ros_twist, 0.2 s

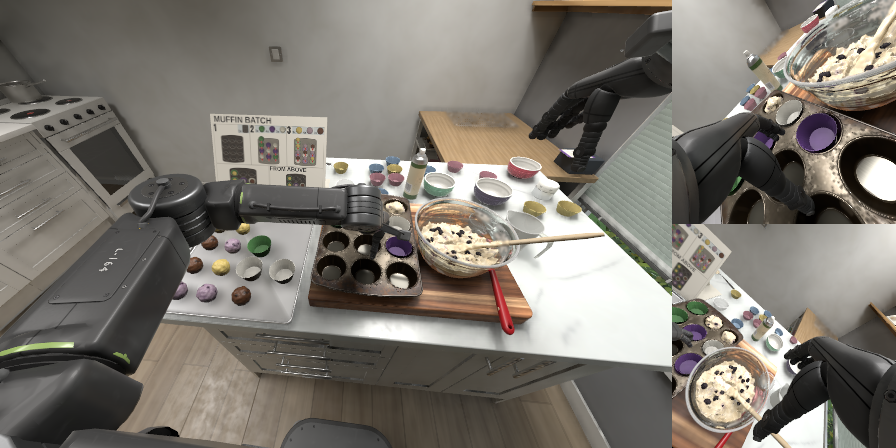R 477 -278 1292, 0 0 -100, 100 0 0, 81, tips 13 -10 103, 18 89 104, 3 90 105, -11 90 102, -24 88 86. L 515 -60 1016, -1 -8 -100, -96 29 -1, 81, tips 13 9 104, 20 -88 105, 6 -87 105, -8 -34 54, -18 -33 49. Base. Camera 135 7 1440, 71 8 -70, 11 -99 0

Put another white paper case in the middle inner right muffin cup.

right_twist: {linear: {x: 0.000, y: 0.002, z: 0.000}, angular: {x: 0.00, y: 0.00, z: 0.00}}
right_gripper: {position: 0.081}
right_thumb: {thumb_x: 0.000, thumb_y: 0.000, thumb_z: 0.000}
right_index: {index_x: 0.000, index_y: 0.000, index_z: 0.000}
right_middle: {middle_x: 0.000, middle_y: 0.000, middle_z: 0.000}
right_ring: {ring_x: 0.000, ring_y: 0.000, ring_z: 0.000}
right_little: {little_x: 0.000, little_y: 0.000, little_z: 0.000}
left_twist: {linear: {x: -0.052, y: 0.211, z: 0.005}, angular: {x: 0.05, y: 0.00, z: -0.22}}
left_gripper: {position: 0.081}
left_thumb: {thumb_x: 0.000, thumb_y: 0.000, thumb_z: 0.000}
left_index: {index_x: 0.000, index_y: 0.000, index_z: 0.000}
left_middle: {middle_x: 0.000, middle_y: 0.000, middle_z: 0.000}
left_ring: {ring_x: 0.000, ring_y: 0.000, ring_z: 0.000}
left_little: {little_x: 0.000, little_y: 0.000, little_z: 0.000}
cmd_vel: {linear: {x: 0.000, y: 0.000}, angular: {z: 0.00}}
